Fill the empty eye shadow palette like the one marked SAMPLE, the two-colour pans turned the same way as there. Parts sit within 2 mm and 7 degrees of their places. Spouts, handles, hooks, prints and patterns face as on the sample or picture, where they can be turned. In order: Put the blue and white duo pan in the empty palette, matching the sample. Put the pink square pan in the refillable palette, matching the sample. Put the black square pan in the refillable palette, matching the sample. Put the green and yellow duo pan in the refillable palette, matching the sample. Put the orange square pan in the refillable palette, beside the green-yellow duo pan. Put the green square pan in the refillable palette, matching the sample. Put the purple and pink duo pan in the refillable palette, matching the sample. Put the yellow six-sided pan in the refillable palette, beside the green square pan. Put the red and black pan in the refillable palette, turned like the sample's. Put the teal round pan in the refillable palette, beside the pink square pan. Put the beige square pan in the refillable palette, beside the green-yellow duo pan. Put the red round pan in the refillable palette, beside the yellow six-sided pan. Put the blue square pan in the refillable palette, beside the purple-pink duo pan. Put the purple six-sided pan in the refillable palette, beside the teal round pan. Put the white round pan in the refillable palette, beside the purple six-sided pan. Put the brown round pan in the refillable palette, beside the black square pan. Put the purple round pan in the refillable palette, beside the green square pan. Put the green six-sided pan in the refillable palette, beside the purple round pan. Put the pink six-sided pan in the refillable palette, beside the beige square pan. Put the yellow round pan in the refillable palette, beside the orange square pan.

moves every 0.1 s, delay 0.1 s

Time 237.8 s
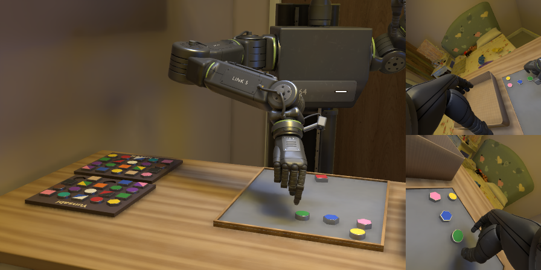C513 R553590507499600501504501400022t513515604i513563605m506536562r492533555l482533550e496531579 L606510540500600500495500600081t513510603i518411604m503410605r489410602l476412586e666470610

R565502476499483499500e555506476
R559504478499484500500e553507481
R550507482499485500500e547510486
R538510487499487500500e536510492
R525510492499490499500
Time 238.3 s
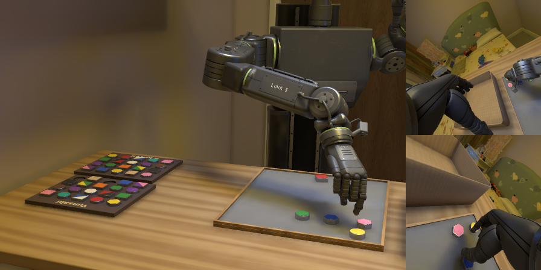C513 R576592498499600501526501403022t513515604i513563605m506536562r492533555l482533550e516534572 L606510540500600500495500600081t513510603i518411604m503410605r489410602l476412586e666471610

R513508495499494499500
R506505498
R502503500
hold
hold
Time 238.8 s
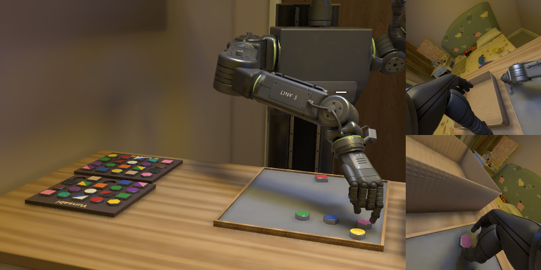C513 R579595496500600500531500405022t513515604i513563605m506536562r492533555l482533550e519536571 L606510540500600500495500600081t513510603i518411604m503410605r489410602l476412586e666471610

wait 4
R499499501
hold
hold
hold
R501503501
R501507501t500502500i500498500
R501509501t500504500i500495500
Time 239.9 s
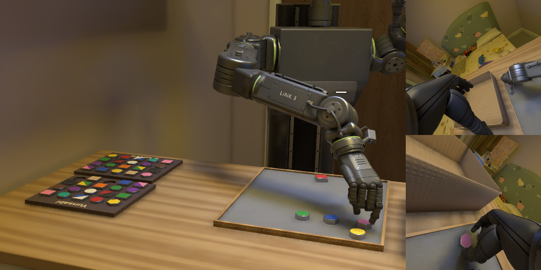C513 R579596496500600500531500405022t513515604i513563605m506536562r492533555l482533550e520536571 L606510540500600500495500600081t513510603i518411604m503410605r489410602l476412586e666471610

R501508501t500502500i500498500
R500505501t500503500i500496499
Rt499500500i500501500
R500500502500501500500
Rt500502500i500498500
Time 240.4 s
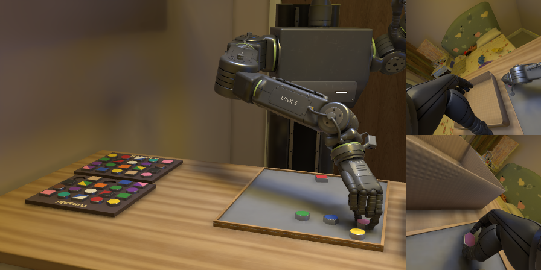C513 R579598496500600500530500405018t512518604i513560605m506536562r492533555l482533550e520537571 L606510540500600500495500600081t513510603i518411604m503410605r489410602l476412586e666471610

Rt500504500i499495500
Rt500504500
Rt500504500i500495500
Ri501496499
Rt501505499i502494498m500500498r500500498l501500498
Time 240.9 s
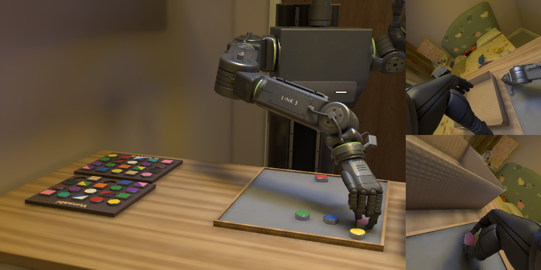C513 R580598496500600500530500405014t512520605i513557606m506536562r492533555l482533549e520537571 L606510540500600500495500600081t513510603i518411604m503410605r489410602l476412586e666471610

Ri501494498m500500497
Rt501508499i501493499r500500497
Rt500508498m500500497l500500498
Rr500500498
hold
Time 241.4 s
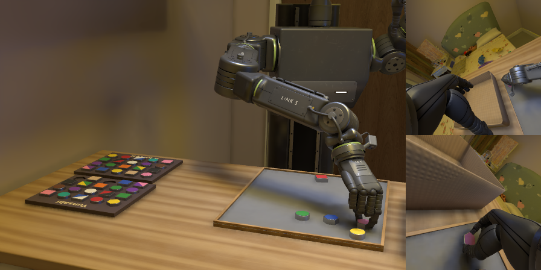C513 R580598496500600500530500405013t512521604i513557606m506536558r492533552l482533547e520537571 L606510540500600500495500600081t513510603i518411604m503410605r489410602l476412586e666471610

Rt501507499m500501498r500501498l500501499
hold
R500497501
R500491501
R497485502
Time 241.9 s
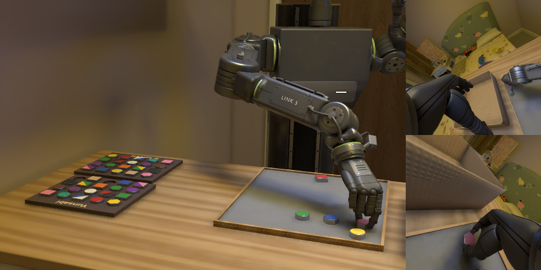C513 R580597496500600500530500405013t513521605i513557606m506537556r492534550l482534546e520537571 L606510540500600500495500600081t513510603i518411604m503410605r489410602l476412586e666471610

R492481505
R482481509
R471482514500501500500
R457487520e455489513
R447492525e448490518
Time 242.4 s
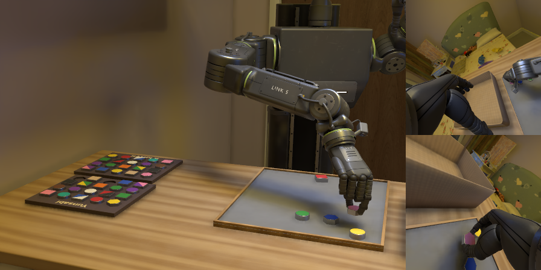C513 R572590500500600500529500404013t513521605i513557606m506537556r492534550l482534546e510533573 L606510540500600500495500600081t513510603i518411604m503410605r489410602l476412586e666471610

R439496528500501500500
R436499530
R434499531501502500500
R434500531
R434500532e451496540
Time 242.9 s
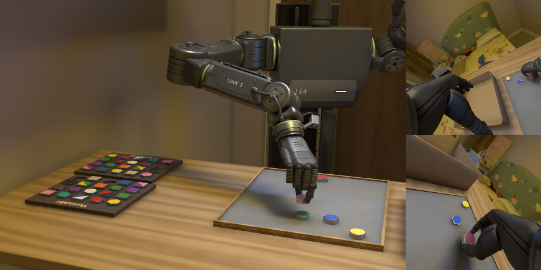C513 R546590511500600499527499404013t513521605i513557606m506537556r492534550l482534546e486531586 L606510540500600500495500600081t513510603i518411604m503410605r489410602l476412586e666470610

R434500532501501500500
R434499532
R434499531501502500500
R434500531
R434500531500502501500
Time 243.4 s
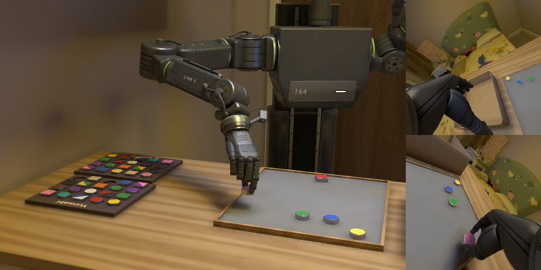C513 R520590524501600500526500403013t513521605i513557606m506537556r492534550l482534546e469530605 L606510540500600500495500600081t513510603i518411604m503410605r489410602l476412586e666471610

R435500531
R435499531
R435499531501501500500
R435499531501502500500
R436499531
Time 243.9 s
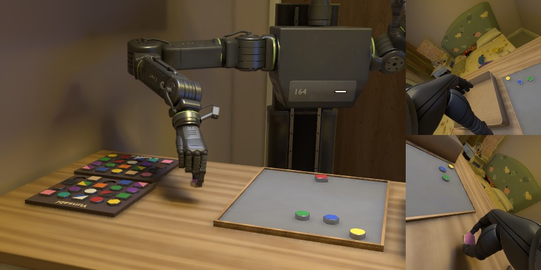C513 R493590536500600500524500403013t513521605i513557606m506537556r492534550l482534546e459531627 L606510540500600500495500600081t513510603i518411604m503410605r489410602l476412586e666471610

R436499530
R435499530500501501500
R435499530500501500500
R435499531500502500500
R435499531e499503529 Le499500499
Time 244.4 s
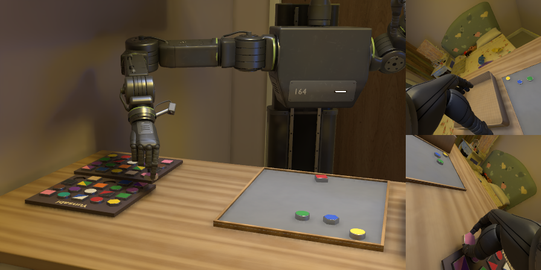C513 R466590548501600500522500402013t513521605i513557606m506537556r492534550l482534546e457530643 L606510540500600500495500600081t513510603i518411604m503410605r489410602l476412586e666471610

R436499531
R436499531500501501500
R437499530
R439499529500502501500
R445501526
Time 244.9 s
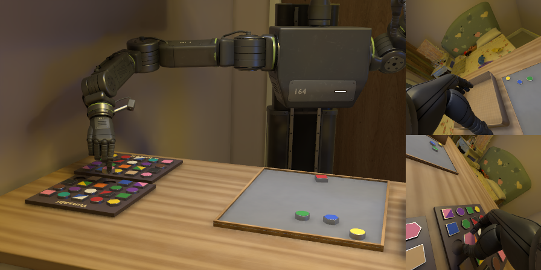C513 R438590561500600500520500402013t513521605i513557606m506537556r492534550l482534546e457531651 L606510540500600500495500600081t513510603i518411604m503410605r489410602l476412586e666471610

R453505523
R465508518500501501500
R477509512
R487508507
R494507504
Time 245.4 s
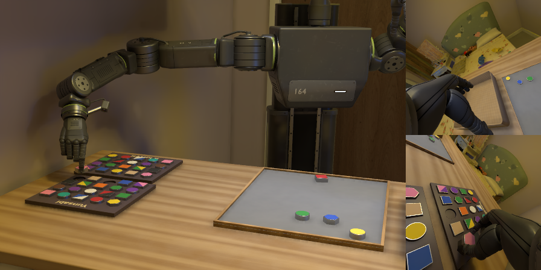C513 R426593567500600500519500402013t513521605i513557606m506537556r492534550l482534546e457532651 L606510540500600500495500600081t513510603i518411604m503410605r489410602l476412586e666471610

R498505502
R500503501
hold
hold
hold
R501499501
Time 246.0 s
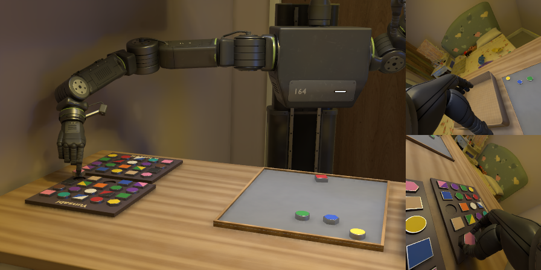C513 R425595567500600500518500402013t513521605i513557606m506537556r492534550l482534546e457532650 L606510540500600500495500600081t513510603i518411604m503410605r489410602l476412586e666471610

hold
R501501501500501500500
R502504501500503500500
R502506501500504500500
R502507501
R501505501
R501503501t502507498i500493498r499501499l500500499
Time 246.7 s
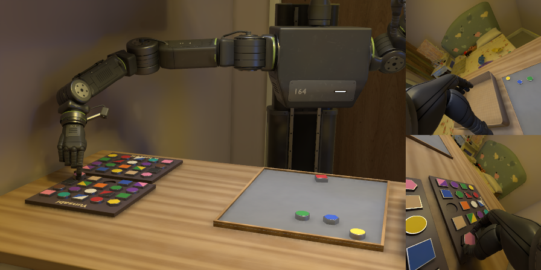C513 R425597567500600500515500401013t513521605i513557606m506537556r492534550l482534546e457532650 L606510540500600500495500600081t513510603i518411604m503410605r489410602l476412586e666471610

R501501501
hold
R501500501
hold
hold
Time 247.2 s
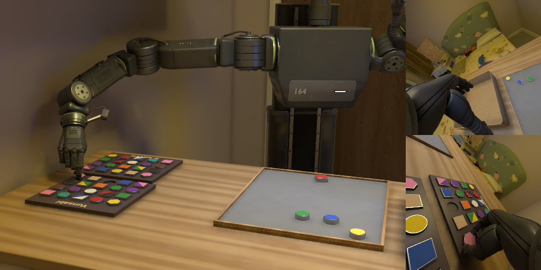C513 R425598567500600500515500401013t514521604i512556605m506537556r491535549l482534545e457532650 L606510540500600500495500600081t513510603i518411604m503410605r489410602l476412586e666471610

Rt500505499i501495499
Rt500502500i500498500
Rt500499500i500501500
Rt500499500i500502500
Rt500499500i500503500
Rt500498500i500503500
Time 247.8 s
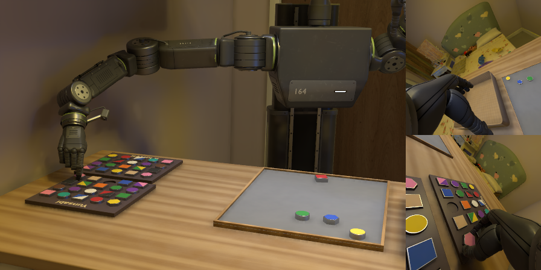C513 R425598567500600500515500401016t513519605i512557605m506537556r491535549l482534545e457532650 L606510540500600500495500600081t513510603i518411604m503410605r489410602l476412586e666471610

Ri500504500
Rt501497500i500504500
hold
R500497501i499503501
R500495501
R501490501t500501500
